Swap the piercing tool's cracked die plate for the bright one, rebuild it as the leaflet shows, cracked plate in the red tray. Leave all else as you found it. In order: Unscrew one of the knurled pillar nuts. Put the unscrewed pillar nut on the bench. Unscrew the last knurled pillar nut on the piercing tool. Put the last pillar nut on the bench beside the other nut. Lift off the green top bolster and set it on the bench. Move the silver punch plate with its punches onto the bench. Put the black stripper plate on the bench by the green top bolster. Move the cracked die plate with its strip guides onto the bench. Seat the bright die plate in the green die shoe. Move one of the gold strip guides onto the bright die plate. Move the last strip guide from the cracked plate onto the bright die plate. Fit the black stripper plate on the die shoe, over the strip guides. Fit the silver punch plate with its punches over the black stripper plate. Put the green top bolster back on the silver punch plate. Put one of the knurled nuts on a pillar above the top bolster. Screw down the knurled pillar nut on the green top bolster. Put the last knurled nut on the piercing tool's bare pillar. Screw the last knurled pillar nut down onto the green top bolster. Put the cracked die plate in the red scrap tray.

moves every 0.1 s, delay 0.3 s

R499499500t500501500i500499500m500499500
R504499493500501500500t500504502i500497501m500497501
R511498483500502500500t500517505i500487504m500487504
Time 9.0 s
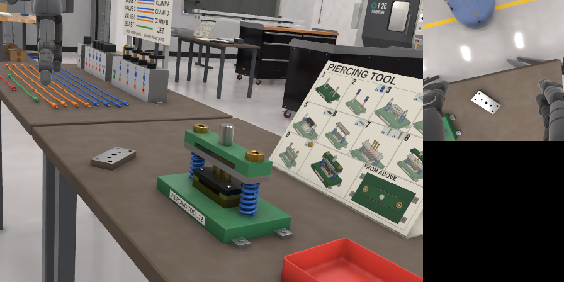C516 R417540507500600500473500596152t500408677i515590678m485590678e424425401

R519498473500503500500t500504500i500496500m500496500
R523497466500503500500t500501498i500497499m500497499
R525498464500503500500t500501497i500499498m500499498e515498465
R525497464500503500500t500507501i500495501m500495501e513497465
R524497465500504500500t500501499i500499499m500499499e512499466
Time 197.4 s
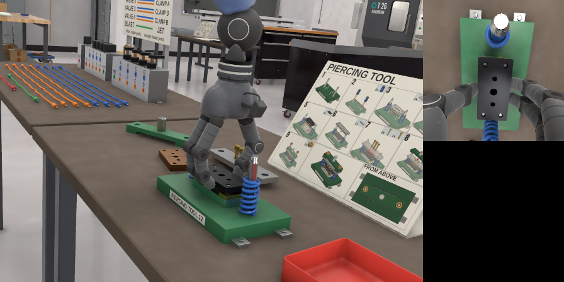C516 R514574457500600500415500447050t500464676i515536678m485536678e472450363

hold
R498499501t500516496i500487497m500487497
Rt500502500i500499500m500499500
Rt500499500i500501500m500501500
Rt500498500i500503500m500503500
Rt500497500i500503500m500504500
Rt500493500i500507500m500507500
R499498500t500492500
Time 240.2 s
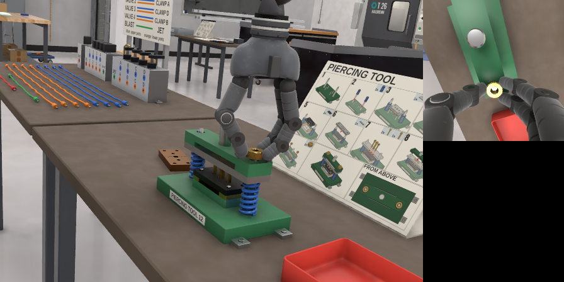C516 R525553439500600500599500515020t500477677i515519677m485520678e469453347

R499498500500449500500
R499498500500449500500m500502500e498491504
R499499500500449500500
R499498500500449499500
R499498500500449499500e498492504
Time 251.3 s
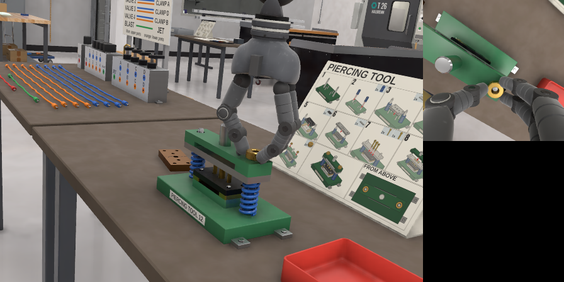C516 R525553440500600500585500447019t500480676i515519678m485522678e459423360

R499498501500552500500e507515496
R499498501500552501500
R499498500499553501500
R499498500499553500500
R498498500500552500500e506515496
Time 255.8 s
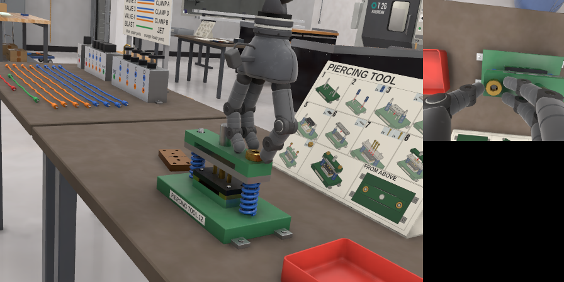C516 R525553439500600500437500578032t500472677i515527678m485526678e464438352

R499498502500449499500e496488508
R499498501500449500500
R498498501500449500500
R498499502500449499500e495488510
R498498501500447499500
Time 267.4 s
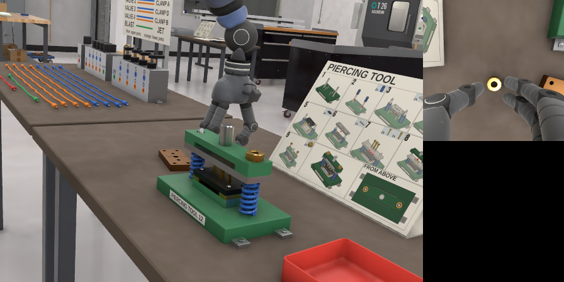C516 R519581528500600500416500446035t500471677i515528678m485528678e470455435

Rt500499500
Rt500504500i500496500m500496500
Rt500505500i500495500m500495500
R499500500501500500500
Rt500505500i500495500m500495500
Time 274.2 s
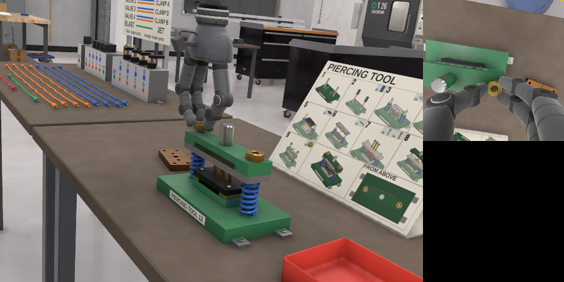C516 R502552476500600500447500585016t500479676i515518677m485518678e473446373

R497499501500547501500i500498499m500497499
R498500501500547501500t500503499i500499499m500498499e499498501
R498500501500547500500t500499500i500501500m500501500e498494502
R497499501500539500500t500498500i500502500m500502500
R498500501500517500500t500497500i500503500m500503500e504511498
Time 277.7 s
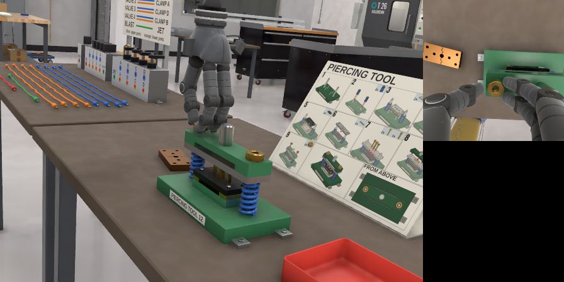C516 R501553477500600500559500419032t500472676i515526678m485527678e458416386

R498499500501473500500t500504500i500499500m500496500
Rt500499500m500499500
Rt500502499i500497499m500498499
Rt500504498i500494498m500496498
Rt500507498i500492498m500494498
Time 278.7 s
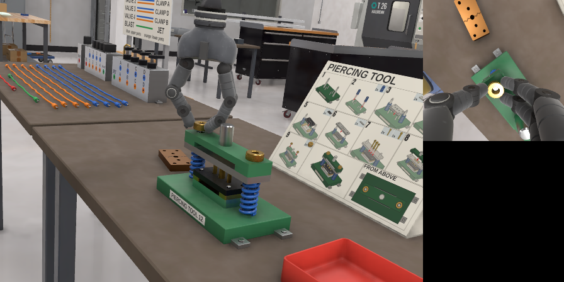C516 R501553477500600501599500484020t500479675i515522678m485522677e454410390

R498498501499552500500t500507498i500493498
R498498501500552500500e510518495
R498498500500552500500
R498498500500552501500
R498499500500553501500e510517496
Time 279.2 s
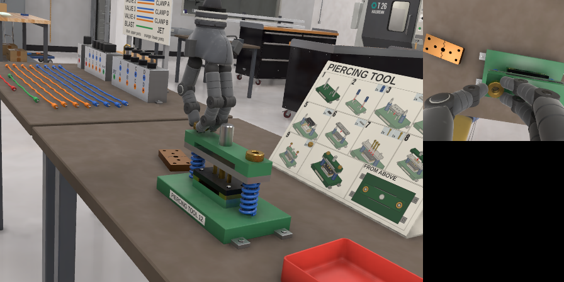C516 R502553477500600500554500416020t500479675i515521678m485522677e462423382

R498498500499552500500
R498498500499552500500
R498499500500552501500
R498499500500552501500e507516496
R498499500499552501500
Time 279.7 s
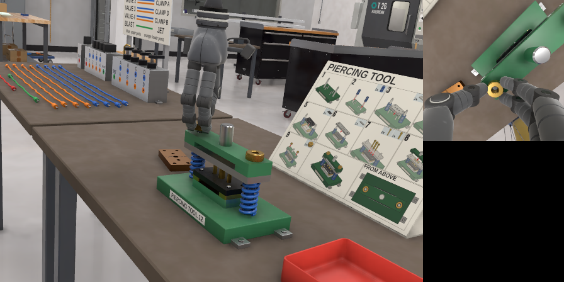C516 R502553477500600501465501406020t500478676i515520678m485521677e466430379

R497498500499551500500
R497498500500552500500e507515497
R497498500500552501500
R498498500500551501500
R498499501500550501500t500509497i500495498m500496499e505513499
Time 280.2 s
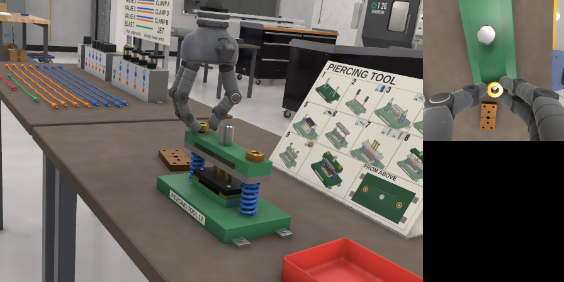C516 R502553477500600500404500473020t500478676i515520678m485520677e469437376

R497498501500551501500
R497498501500550500500
R497499501500549500500e505513499
R497499501500549501500
R497499501500549501500
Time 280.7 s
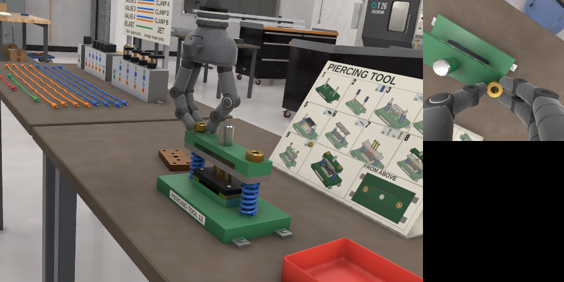C516 R502553476500600500420500560020t500478676i515520678m485520677e472443373

R498499501500549501500e504511499
R498498501500547500500
R497498501500547500500e498494501
R497499501500548501500
R498498502500549501500t500507498i500496499e501502500
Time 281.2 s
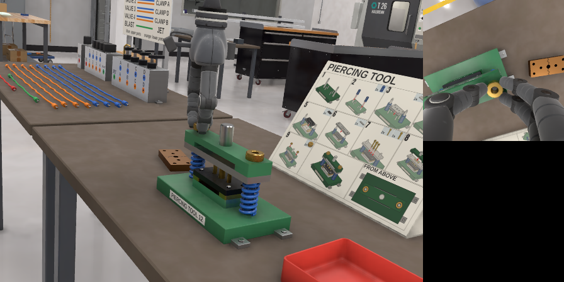C516 R502553476500600500496500600020t500478676i515520678m485521677e474449372

R498499502500549500500t500503499i500498499m500498499
R498499502500549500500t500499500i500501500m500500499
R498499501500535500500t500498500i500502500m500502500e501504498
R499498501500512500500t500497500i500503500m500503500e496489501
R498496501500485500500t500497500i500504500m500503500e494483502
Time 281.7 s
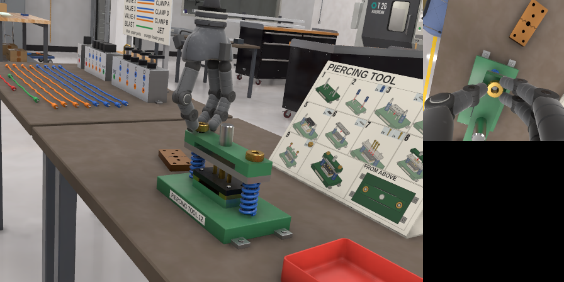C516 R501553476500600500574500568020t500478676i515520678m485521678e474449373

R498496500500464500500i500503500e495486501
R499498499500453499500t500498500i500503500e498495499
R500498500501452499500m500501500
R500499500500454500500t500498500i500502500
R499498500500453500500
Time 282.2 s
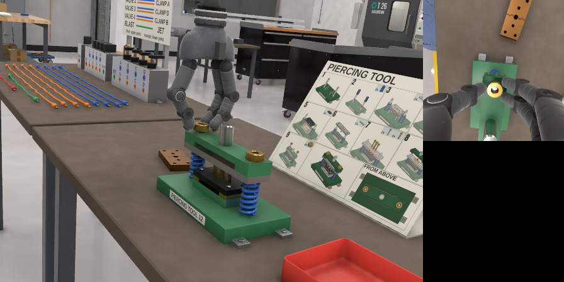C516 R501553477500600500578500563028t500474676i515524678m485525677e472444374

R499498501500451499500e497492503
R499499501500449499500
R499498501500449499500e496489505
R499499501500449500500
R499498501500449500500e496490505
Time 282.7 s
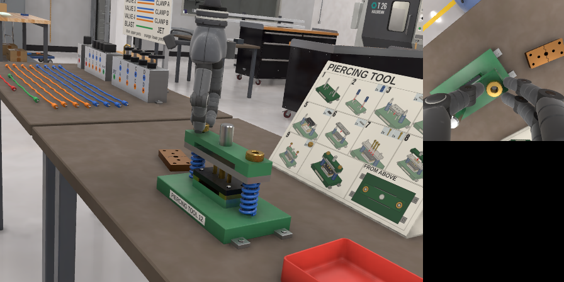C516 R502553476500600500502500600031t500472676i515526678m485526677e471441374

R499499501500449499500
R499498501500449499500e495489505
R499499501500449499500
R499498502500449499500e494487507
R498499502500449500500
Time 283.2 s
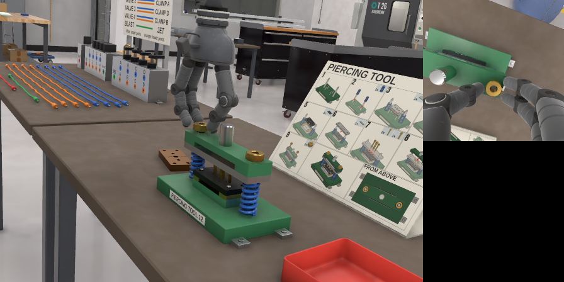C516 R502553477500600500421500562032t500472676i515527678m485526677e468435376

R498498501500449500500e494488507
R498498501500449500500
R498498501501449499500e493487507
R498498501501449499500
R497498501500449499500
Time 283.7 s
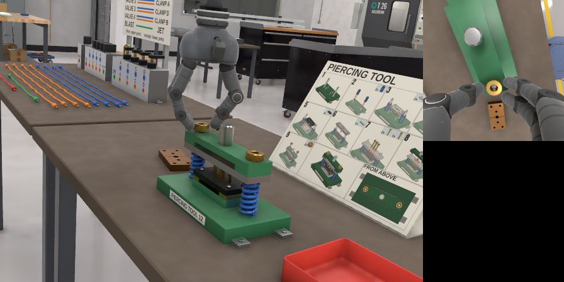C516 R502553477500600500403500475032t500472676i515527678m485526677e465428380

R498499501500449499500e492488510
R498499501500449500500
R498499500500448500500
R497498500500447500500e491485510
R497499500501446500500
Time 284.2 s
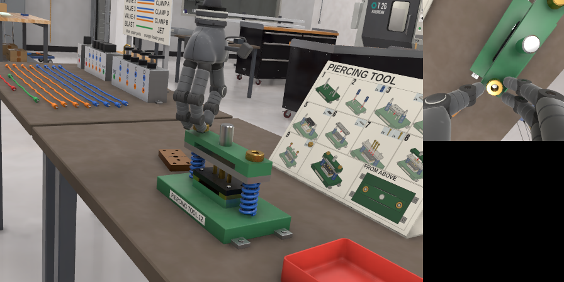C516 R502553477500600500462500408032t500472676i515527678m485526677e461420384

R497498501501447499500
R497499500501446499500e489486513
R498499500500447500500t500503500i500497500m500498500
R498500500500448500500t500504500i500496500m500496500
R499500499500451499500i500496500e498498505
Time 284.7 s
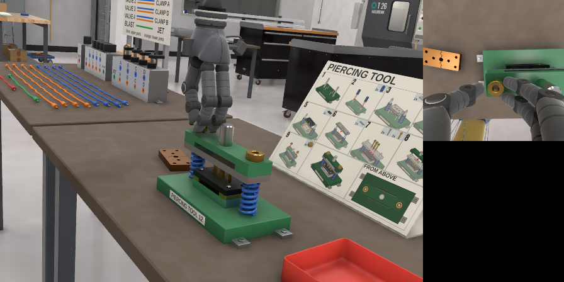C516 R501553477500600500554500416032t500472676i515527678m485526677e456412389

R499499499501463499500t500504500i500496500m500501500
R498499500500483500500t500504500i500496500m500502500
Rt500501500i500499500m500499500
R498499502500500500500t500502499i500498499m500496499
Rt500502499i500497499
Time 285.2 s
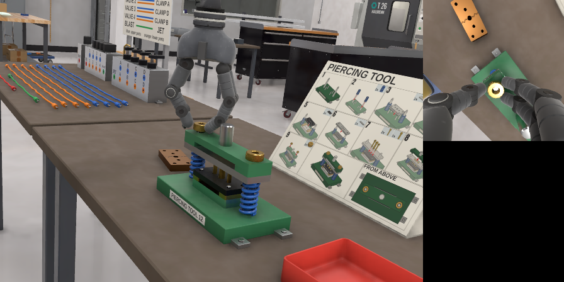C516 R501553477500600500599500486025t500476676i515523678m485524678e451407393

R498499500500513500500e516520486
R498498501500533500500t500503499i500497499m500496499e526534476
R500499500500548500500t500504499i500496499m500494499
R499499500500552501500t500504499i500495499m500493499
R498498501499552500500t500506498i500495499
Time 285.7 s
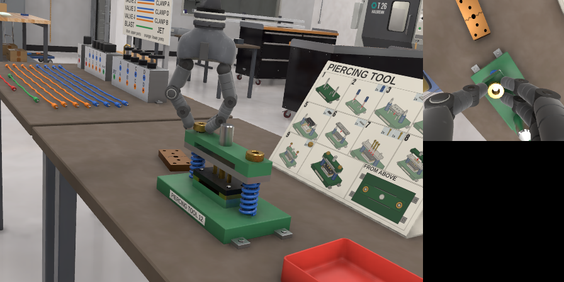C516 R501553477500600500599500484022t500479676i515522678m485524678e453409392

R498498501499552500500t500507497i500494498m500494498
R498499501500552500500m500494498e511518494
R498499500500553501500
R498498500500552501500t500507498
R498498500499552501500e510517495
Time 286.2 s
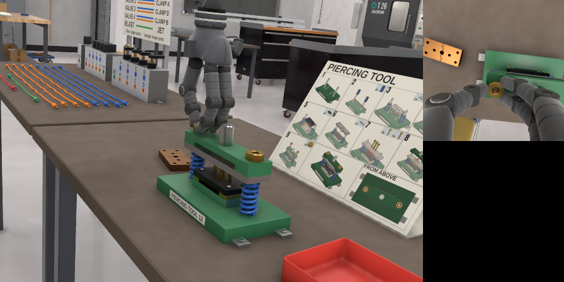C516 R502553477500600500550500413020t500479676i515521678m485522678e461421383

R498498500499552500500
R497498500499553500500
R497498500500552500500e508516495
R497498500500552501500
R497498500500552501500
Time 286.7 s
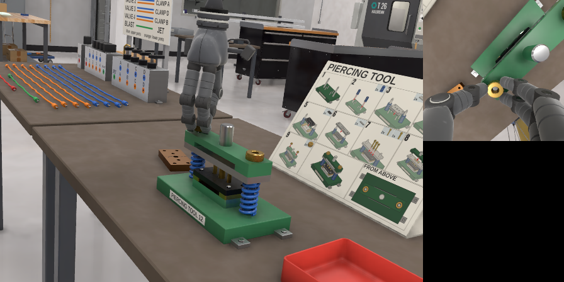C516 R502553477500600500460500409020t500479676i515520677m485521678e465429380

R497498500500553500500e507516497
R497498500499552500500
R497498501499552501500
R497498500500552501500e507515497
R498499500500553500500i500497499m500497499
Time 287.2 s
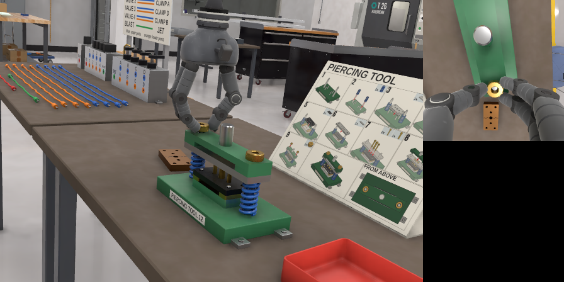C516 R502553477500600501402500479020t500478676i515520677m485521677e469436376

R497499500500551500500t500510496e505513497
R497498500500551501500
R497498500500550501500
R497499501500550500500i500496499m500495499e505512499
R497498501500550500500
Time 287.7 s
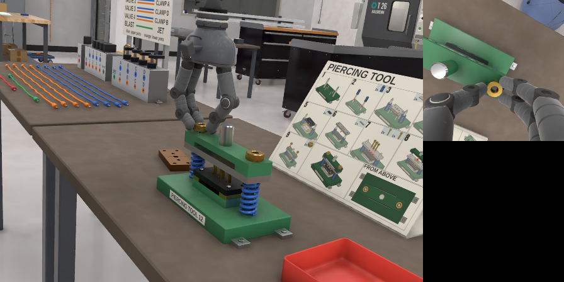C516 R502553476500600500424500565020t500478676i515520677m485520677e471442374

R497498502500550501500
R498499501500550501500e504512499
R498499501500549500500e502505500
R497498502500546500500e498494502
R498498502500546500500t500505499i500498500m500497499e499496502
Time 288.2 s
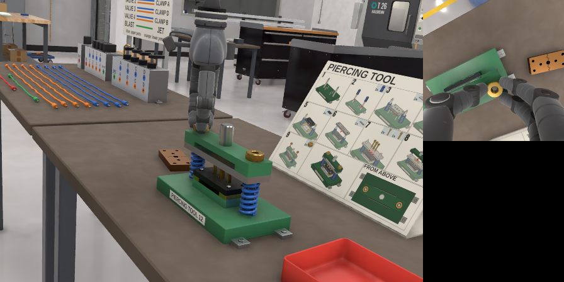C516 R501553476500600500504500600018t500479675i515519677m485521678e473448372

R498498502500548500500t500501500i500499500m500499500
R498499501500543500500t500498500i500502500m500501500e503508499
R499498501500521500500t500497500i500503500m500503500e498495501
R499497500500495500500t500496500i500504500m500504500e494484503
R498496500500471500500e494485502
